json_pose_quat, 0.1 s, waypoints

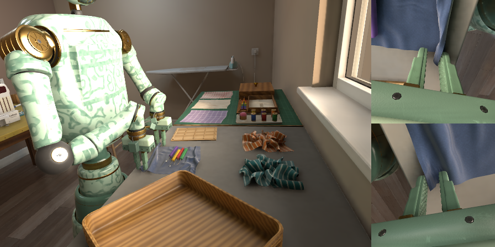R 256 -69 19, 0 0 -100, 100 -3 0, 19. L 250 146 20, 0 0 -100, -100 3 0, 19. Base. Camera 670 -792 454, -28 90 -33, 96 27 -8
{"right": {"position": [0.256, -0.069, 0.019], "rotation": [0.000, -0.719, -0.695, 0.002], "gripper": 0.019}, "left": {"position": [0.250, 0.146, 0.020], "rotation": [0.000, -0.698, 0.716, 0.002], "gripper": 0.019}, "base": [0.000, 0.000, 0.000]}

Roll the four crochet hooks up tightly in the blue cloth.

{"right": {"position": [0.256, -0.069, 0.022], "rotation": [0.002, -0.719, -0.695, -0.003]}, "left": {"position": [0.250, 0.145, 0.023], "rotation": [-0.004, -0.697, 0.717, 0.004]}}
